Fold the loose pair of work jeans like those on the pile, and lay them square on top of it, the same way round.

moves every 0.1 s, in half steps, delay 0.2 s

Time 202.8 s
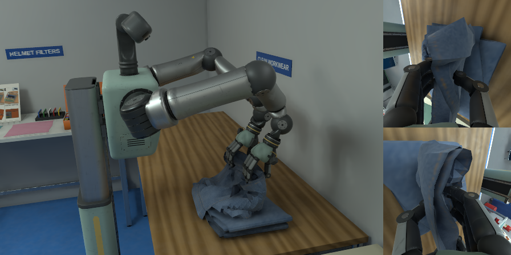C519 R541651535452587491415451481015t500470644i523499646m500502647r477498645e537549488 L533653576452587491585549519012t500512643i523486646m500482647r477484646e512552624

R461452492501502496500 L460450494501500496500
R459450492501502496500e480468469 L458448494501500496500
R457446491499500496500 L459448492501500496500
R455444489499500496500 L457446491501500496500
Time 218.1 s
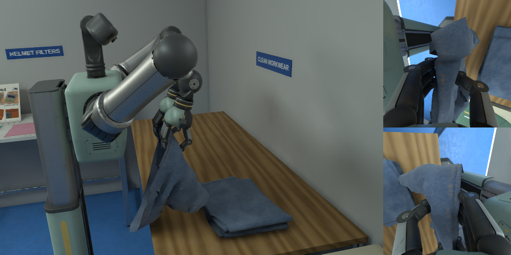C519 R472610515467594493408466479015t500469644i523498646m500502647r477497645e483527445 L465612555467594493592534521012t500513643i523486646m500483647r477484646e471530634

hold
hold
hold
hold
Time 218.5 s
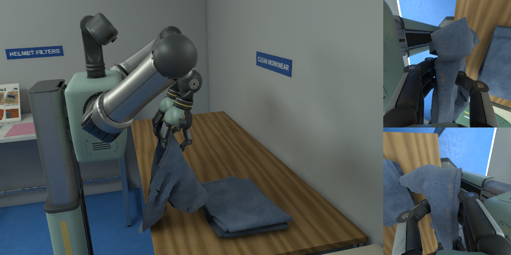C519 R472610515467594493408466479015t500469644i523498646m500502647r477497645e483527445 L464612555467594493592534521012t500513643i523486646m500483647r477484646e471530634

hold
hold
hold
hold
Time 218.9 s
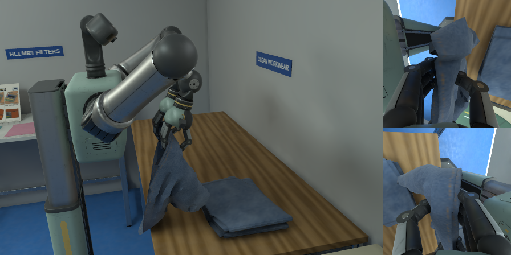C519 R472610515467594493408466479015t500469644i523498646m500502647r477497645e483527445 L465612555467594493592534521012t500513643i523486646m500483647r477484646e471530634

hold
hold
hold
hold
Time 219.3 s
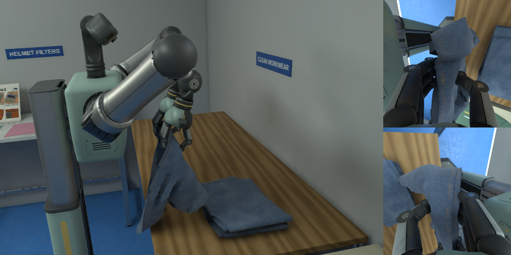C519 R472610515467594493408466479015t500469644i523498646m500502647r477497645e483527445 L464612555467594493592534521012t500513643i523486646m500483647r477484646e471530634

hold
hold
hold
hold
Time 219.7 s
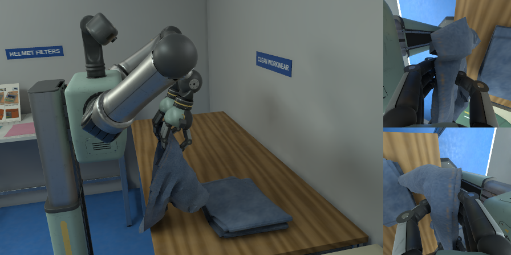C519 R472610515467594493408466479015t500469644i523498646m500502647r477497645e483527445 L465612555467594493592534521012t500513643i523486646m500483647r477484646e471530634

hold
hold
hold
hold
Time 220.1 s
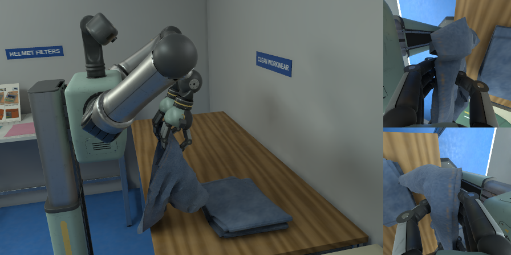C519 R472610515467594493408466479015t500469644i523498646m500502647r477497645e483527445 L464612555467594493592534521012t500513643i523486646m500483647r477484646e471530634

hold
hold
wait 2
R498508502 L498508502
R498520502 L498522502
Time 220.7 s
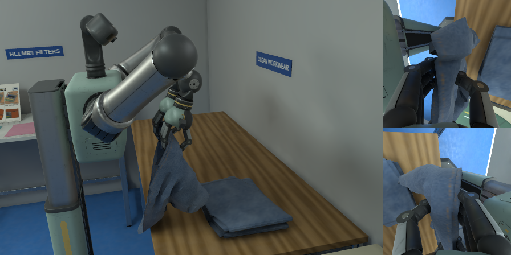C519 R472610515467594493408466479015t500469644i523498646m500502647r477497645e483527445 L464612555467594493592534521012t500513643i523486646m500483647r477484646e471530634

R500534502 L498536502
R500544502 L498546502
R498548502 L498550502
R498548502 L498548502
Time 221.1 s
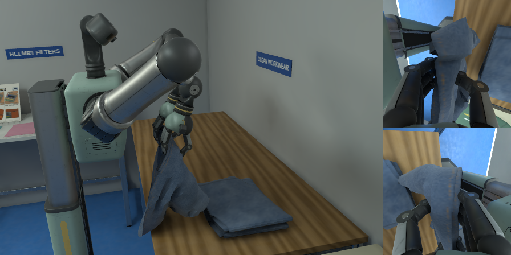C519 R472616515466594493408466479015t500469644i523498646m500502647r477497645e486529446 L464618555467594493592534521012t500513643i523486646m500483647r477484646e473533633

R498546502e522520513 L495546503
R498546502e520516510 L495546503
R498544502 L498546502
R498542502500500500500 L498546502500502500500
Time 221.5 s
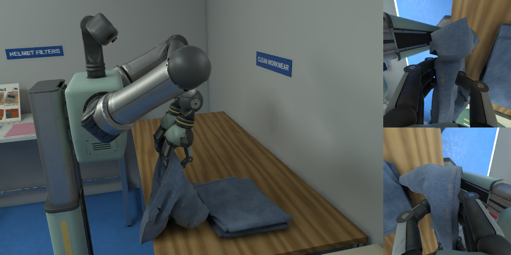C519 R472628515466594493408466479015t500469644i523498646m500502647r477497645e492535448 L464630555467594493592534521012t500513643i523486646m500483647r477484646e478540632

R498542502 L498544502
R500542500 L498542502
R504540503500500500500 L501540504500500502500e509522494
R511538506500500502500 L511540506e509522496
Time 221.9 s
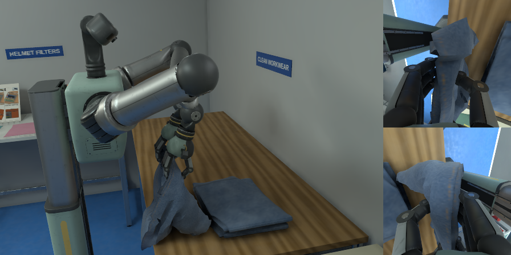C519 R472637515466594493409465479015t500469644i523498646m500502647r477497645e495539450 L465639555466594494592534520012t500513643i523486646m500483647r477484646e480545631

R523538509 L523540509499500504500e509524496
R536540514500500502500 L534540513e508524500
R546538516499500504500 L546538516499500504500e507518497
R550534516 L549536518
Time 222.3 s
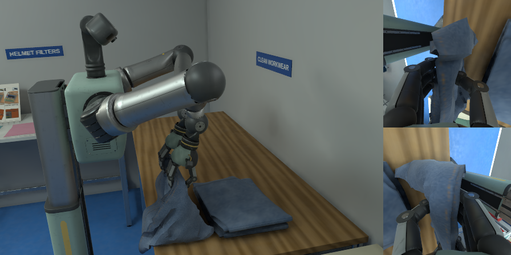C519 R476646516464593493409464479015t500469644i523498646m500502647r477497645e500544453 L468648556464593494591536520012t500513643i523486646m500483647r477484646e482550629

R549530518500500502500 L549532518498500502500
R547528520500500502500 L547528520497500504500
R545526521499502504500e519512545 L546524524499498506500
R544524525499500506500 L544522525499500506500
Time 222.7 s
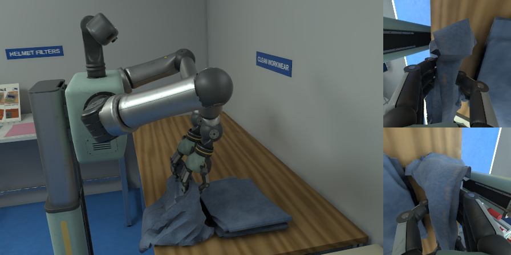C519 R488654520461592493410461479014t500469644i523498646m500502647r477497645e506550462 L480656561461592493590540520012t500513643i523486646m500483647r477484646e484555629

R543520527498500508500 L543520527499500506500
R541518527498500508500 L543520529499500506500
R542516523499500506500 L544516525499500506500
R543514519499500506500 L541512519499500506500
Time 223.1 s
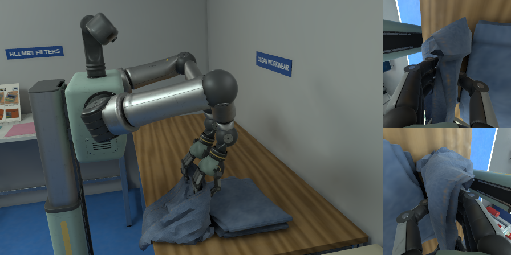C519 R497659525456590492413455480014t500470644i523499646m500502647r477497645e509552469 L489661566457590492588544520012t500513643i523486646m500483647r477484646e485557628

R542510513499500504500 L540510512499500506500
R543510509499500504500 L541510508499500506500
R544510507499500504500 L539508508
R543508509499500504500 L537508508499500504500
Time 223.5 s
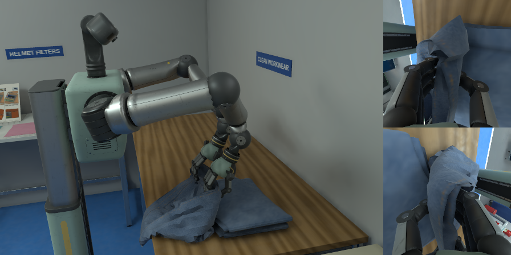C519 R506662529452587491415451480014t500470644i523499646m500502647r477497645e511555478 L499664569452587491585549519012t500513643i523486646m500483647r477484646e486559624

R541506508 L537508508499500504500
R541506508500500502500 L539508508501500504500
R543506509499500504500 L537506508501500504500
R541504508499500504500 L533504507499500504500
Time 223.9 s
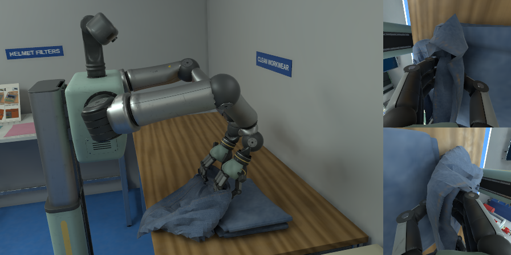C519 R516664530449586491417448481014t500470644i523499646m500502647r477497645e513557487 L507666571449585490583552519012t500513643i523486646m500483647r477484646e488562616

R531502506 L525502507
R524500505498500500500 L517500506
R512496502 L507498504500500500500
R504496501
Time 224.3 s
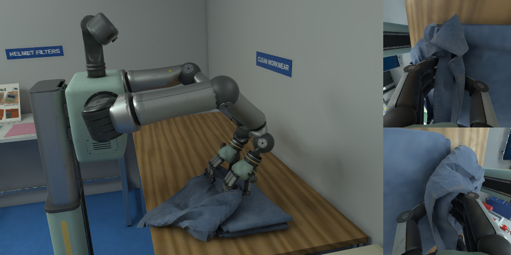C519 R523666532446584490418445481014t500470644i523500646m500502647r477497645e513560496 L514668572447584490582554519012t500513643i523486646m500483647r477484646e489565606

hold
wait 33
B502500500
B510500500
B521499500
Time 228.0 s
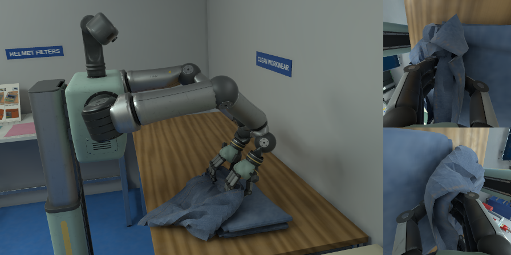C519 R524666532446584490418445482014t500470644i523500646m500502647r477497645e513561499 L515668572446584490582554519012t500513643i523486646m500483647r477484646e489566605

B532499500
B539498500
B541498500
B538499500
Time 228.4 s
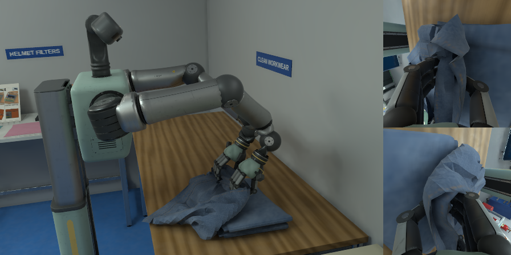C519 R534665534446584490418445482014t500470644i523500646m500502647r477497645e525561502 L524667574447584490582554519012t500512643i523486646m500483647r477484646e502566606

B531499500
L490492500 B520499500
B508500500
hold
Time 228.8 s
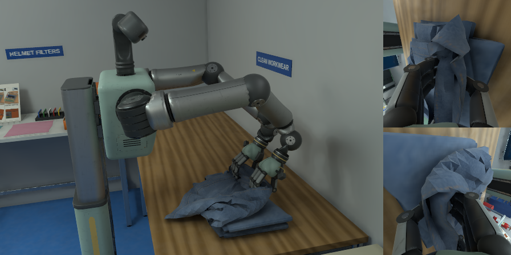C519 R550666537446583490419445482014t500470644i523500646m500502647r477497645e537561503 L540668577446584490582555519012t500513643i523486646m500483647r477484646e514566609

hold
hold
hold
hold
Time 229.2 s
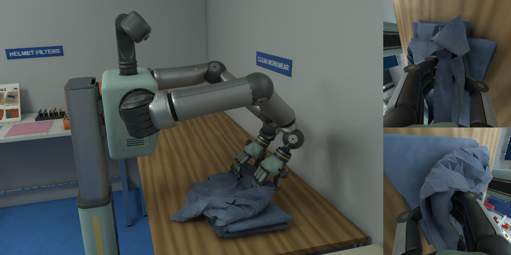C519 R550665537447584490418446482014t500470644i523499646m500502647r477497645e539560503 L541667577447584490582554519012t500512643i523486646m500483647r477485646e515565610

hold
hold
hold
hold
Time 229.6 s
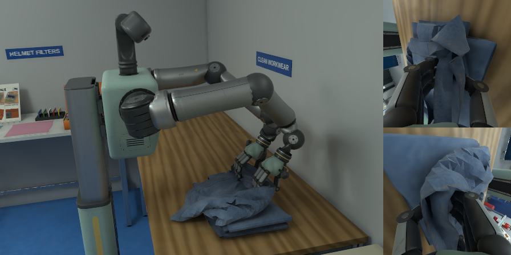C519 R551666537446584490418445482014t500470644i523499646m500502647r477497645e539561503 L541668577446584490582555519012t500512643i523486646m500483647r477485646e515566609

L498498502
hold
hold
L496498499
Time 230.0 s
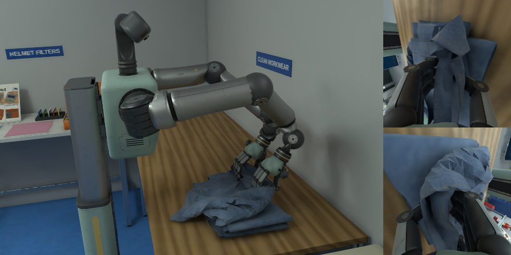C519 R551666537447584490418446482014t500470644i523499646m500502647r477497645e539561503 L541668577446584490582554519012t500512643i523486646m500483647r477485646e515566609

R498498498 L496500497
R501502494 L499502496
R502504492 L501502494
R502504492 L501502494
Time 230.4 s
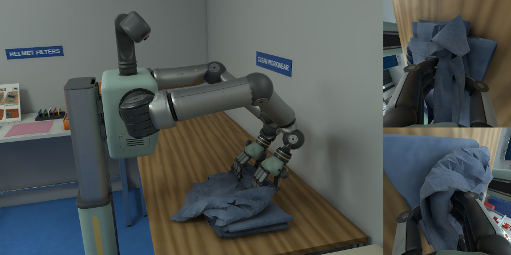C519 R551666536447584490418446482014t500470644i523499646m500502647r477497645e539561503 L541668576446584490582554519012t500512643i523486646m500483647r477485646e515566609

R504502493 L501504494
R504502493 L501504496
R503504495500500498500t500520494m500487493r500492496 L500502498
R503504495501500494500t500518495i500490495 L500502500501500494500t500483492i500509497
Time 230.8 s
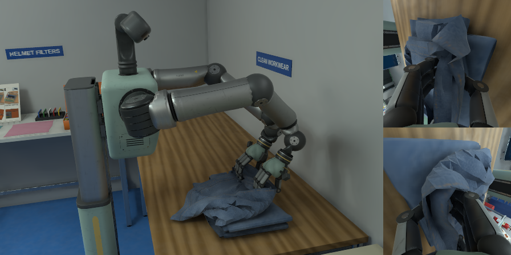C519 R552667535446584490418445481014t500470644i523499646m500502647r477497645e539561503 L542669575446584490582554519012t500512643i523486646m500483647r477485646e516567606

R503504496502500488500i500491495m500488494r500493496 L500502500500502488500t500486494i500508498m500511496r500508497
R505502497503498486500t500517496i500496497m500494496r500499498 L500500502501502486500t500489496i500506498m500509497r500506498
R507500497503498484500t500514499i500508500m500506499r500511501 L500502502503500486500t500491496i500505498m500508497r500505498
R509500498502498482500t500511500i500515500m500515500r500515501e500500469 L502502502503500484500t500494498i500503499m500506498r500503499
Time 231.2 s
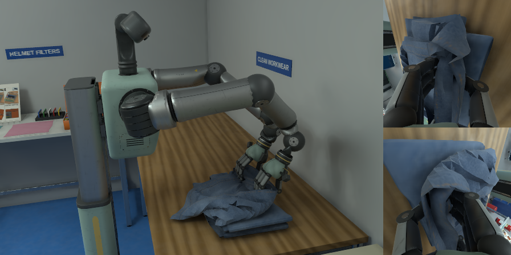C519 R553668535450586491416450480015t500469645i523500646m500502647r477497645e540561500 L543670575451587491585550518013t500513643i523486646m500483647r477485646e516567609

R509502498502500482500t500512500i500514499m500513499r500518501e500500469 L504500501501502484500t500500499i500499500m500503499r500501500
R507502497503500484500t500507499i500516499m500514498r500519500e499500473 L504500501501502484500t500508501i500495501m500497500r500496500
R506500499503498484500t500508499i500510499m500508498 L506500501501502484500t500504501i500498501m500500499r500499500
R506500499503498484500t500503499i500511499m500508498r500509500 L505500503501502484500t500506501i500495501m500497500r500496500
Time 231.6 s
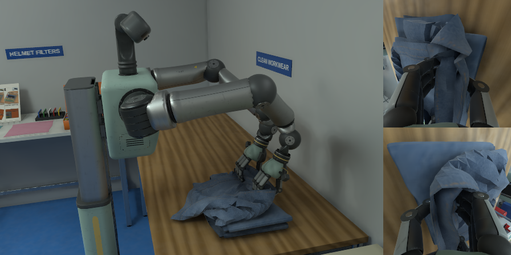C519 R555669535461592492411460478023t500476646i523515646m500517647r477513646e540560494 L544670575461592493590540519016t500516645i523484646m500482647r477483647e515564615

R508498502503498484500m500505499r500502500 L504500503501502484500t500503500i500497500m500499499r500498500
R508500502503498484500t500497499i500509499m500507499r500502500e499506475 L505500503501500484500t500506500i500494500m500496500r500495500
R506500501503498484500i500505500m500503500r500500501e499510473 L505500503501500486500t500503499i500497500m500499499r500498500
R506500501502500488500t500492499i500506500m500505500r500503500 L505500503502502488500t500505499i500495500m500496500r500495500
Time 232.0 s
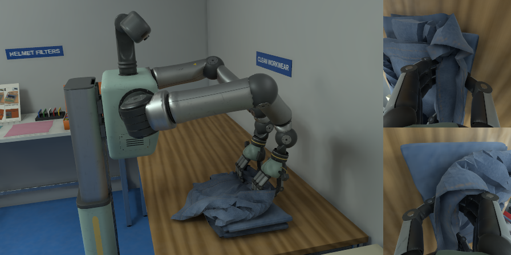C519 R557669535471596494407471476030t500479645i523527645m500527645r477524646e539559489 L546671576472596495594529518027t500523646i523479647m500479647r477479647e514562620

R504498503502500490500t500488499i500508500m500507500r500506500 L504500503502502490500t500508498i500493499m500493499r500493499
R502498502t500488500i500507501m500507501r500506500 Lt500511499i500489499m500489499r500489499
Rt500493500m500501501 Lt500507500i500489499m500489499r500489499
Rt500498500i500502501m500497501 Lt500502500m500495500
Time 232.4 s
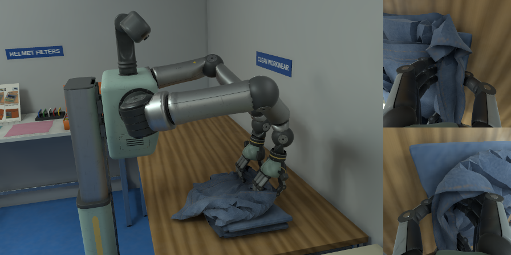C519 R559669535480598496405479476048t500469644i523535645m500534645r477529646e539559484 L548671576479598496596521518042t500531644i523471646m500472646r477471646e514560623

Rt500503500m500499501r500498500 Li500497500m500500501r500499500
Rt500507499i500497500m500498500r500496499 L496498501t500495499i500504500m500504500r500505500
Rt500511498i500494500m500497500r500494499 Lt500490499i500508500m500507500r500508500
R496500499t500510498m500496499r500494499 Lt500486497i500510499m500508499r500509499
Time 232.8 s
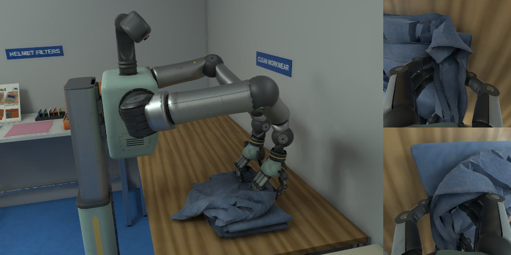C519 R559669535480598496405479475048t500468644i523536646m500534647r477529646e539559484 L548671576479598496596521517048t500533644i523465646m500467646r477466646e514560623

R496500499i500495500 Lt500490498
Rt500502500r500497500 Lt500494499i500506500r500505500
Rt500500501m500498500 Lt500499501
R498498500t500499501 Lt500501502i500502501m500501501
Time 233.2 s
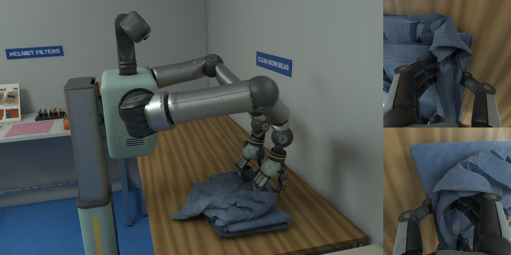C519 R559669535480598496405479475037t500476643i523532646m500531646r477525646e539559484 L548671576479598496596521518032t500523643i523473645m500474646r477474645e514560623

Rt500499501i500499500m500499500
Rt500499501m500500501 Lt500501501m500501501
Rr500500501
Lm500501500
Lt500501500r500501501
Rr500499500
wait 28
R504500499t500499500r500500499 L505500503t500501500m500499500r500499500
R515500499500498498500t500498500i500499500m500499500r500502500 L513500507500500498500i500500501
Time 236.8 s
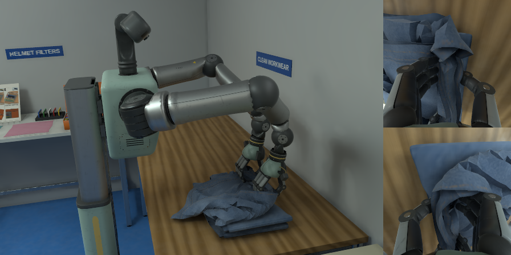C519 R559669535480598496405479476039t500474645i523531646m500530647r477524647e539559484 L548671576479598496596521517033t500526645i523475646m500475646r477476647e514560623

R525502497t500494500i500501500m500501500r500507500 L520500510501502496500t500505500i500496500m500495500r500495500
R531502496501498496500t500496500i500498500m500499500r500504500 L526502513t500502500i500498500m500498500r500498500
R533502497503498495500t500494500i500501500m500502500r500506500 L530502514499502496500t500505500i500495500m500495500r500495500
R533502497503496496500t500497500i500499500m500500499 L530502512499504496500t500502500i500497500m500499500r500498499
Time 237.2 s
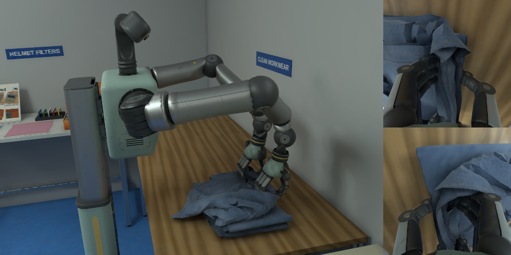C519 R562669535480598496405480475041t500472645i523531646m500530647r477527647e539560485 L550671578481598497597520517036t500527645i523474647m500474647r477474647e514560622

R531502496501496496500t500495500i500503500m500503499r500506499 L528500514501504496500t500505500i500494500m500495500r500495499
R531502496t500498500i500502500m500501499r500503499e503514513 L528500514501502494500t500502500i500497500m500498500r500498499
R531500496501498494500t500495500i500505500m500504500r500505499e505520507 L526500513501502494500t500505500i500494500m500494500r500495500e502516490
R529500496501496494500t500497500m500502500r500502500e503522505 L524502513501502496500t500503500i500497500m500496500r500497500e505522497
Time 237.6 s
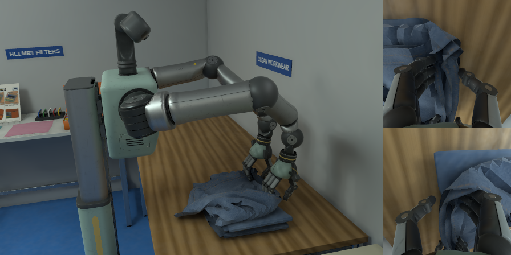C519 R570670534483598497406483472050t500466645i523533647m500534646r477535646e539561487 L558671581483599497597517515045t500532645i523468647m500469647r477468646e514561620

R526500495t500494500i500505500m500505500r500504500e503514507 L522502511501502496500t500506500i500493500m500493500r500496500
R526500495501498496500t500497500m500503500r500501500e502508511 L522500513501502496500t500503500i500496500m500497500r500499500
R523500497501496494500t500494500i500505499m500506500r500503500e502508511 L518500510499504496500t500505500i500494499m500494499r500497500
R521500496t500497500i500503499r500500501 L518498512499504494500t500503500i500496500m500499500r500499500
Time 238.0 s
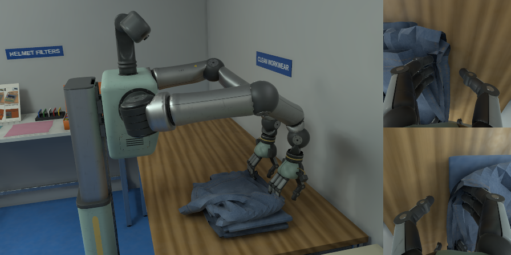C519 R576670533485599498406485471056t500463645i523538647m500537646r477541646e540564488 L563672583486599498598515514053t500535645i523464647m500464647r477464646e515564619

R517500495501498496500t500495500i500504499m500506500r500502500 L516500511t500506500i500494499m500497500r500496500e503514496
R517500495501496496500i500502500m500501500r500499500 L514498511501502496500t500503500i500500501m500501500r500498500
R516498493501496496500t500496500i500503500m500501500r500499500 L513498509501502496500t500506500i500499500m500497500r500495500
R513498495501498494500t500496500 L511498508501504496500t500502500i500502500m500499500r500498500
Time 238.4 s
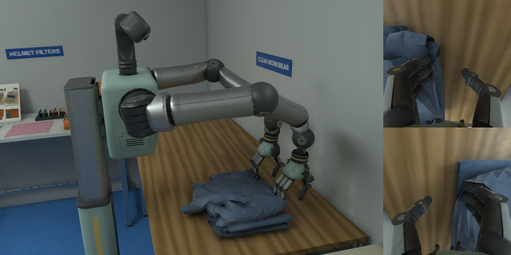C519 R581671533488599498406488469066t500459645i523544646m500543646r477546647e540565489 L568672585489599498599512511061t500539645i523458646m500460646r477462646e515565619

R511498496501498494500t500496500i500503500m500501500r500498500 L509500508501504496500t500505500i500498500m500496500r500495500
R509500496501496496500 L507500507501502496500t500502500i500500501m500499500r500499500
R507498495501496496500t500497500i500501500m500503500r500498500 L505498507499502496500t500505500i500496500m500496500r500496500
R503498496501498496500 L502496509499502496500t500502500i500499500m500499500r500499500
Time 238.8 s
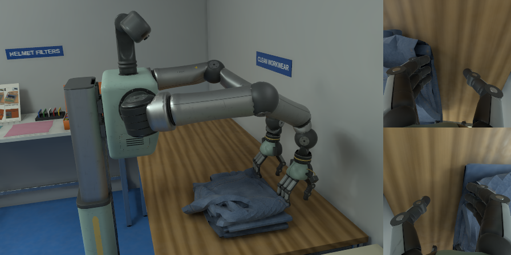C519 R585671532491600499406491467071t500455645i523546646m500544646r477548646e540565488 L571672587491600499599509509067t500543645i523458646m500458646r477458646e515565618

R501492496t500498500 L500492508t500504500i500496500m500496500r500496500
R499486496500500498500t500498500 L500486508500500498500t500501500i500499500m500499500r500499500
R498476498501500496500t500498500m500502500r500501500 L501474506500500498500t500504500i500497500m500496500r500496500
R496468497 L499466506500500498500t500501500i500499500m500499500r500499500
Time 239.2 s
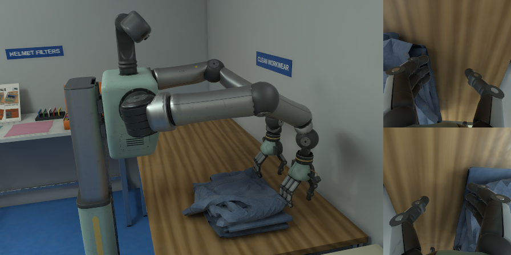C519 R587670530493600499407493465076t500452645i523548646m500546646r477547646e540563487 L572671589493600499599507508074t500546645i523455647m500455646r477455646e515564620

R499458496t500498500i500501500m500502500r500502500 L496458507500500498500t500504500i500497500m500496500r500497500
R499454496 L498452508500500498500t500501500i500499500m500499500r500499500
R498450498500500498500t500498500i500502500m500502500r500502500 L498448508500500498500t500503500i500497500m500497500r500497500
R498446498t500499500i500501500m500501500r500501500 L499444506t500501500i500499500m500499500r500499500
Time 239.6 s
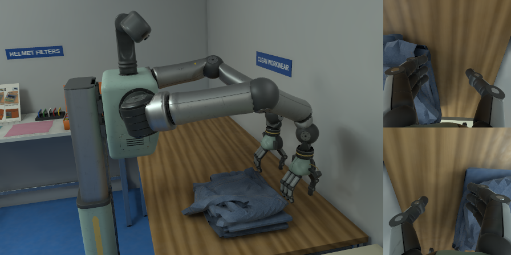C519 R587664529495600500406495465079t500451645i523548646m500548646r477547646e539560485 L573665590495600499600505508077t500548645i523453647m500453646r477453646e514560622

R498442498498500498500t500498500i500502500m500502500r500502500 L497440505500500498500t500503500i500497500m500497500r500497500
R498442498t500499500i500501500m500501500r500501500 L497440505t500501500i500499500m500499500r500499500
R498454500t500498500i500502500m500502500r500502500 L497452505t500503500i500498500m500498500r500498500
R498468500500500500500t500498500 L495468505t500502500
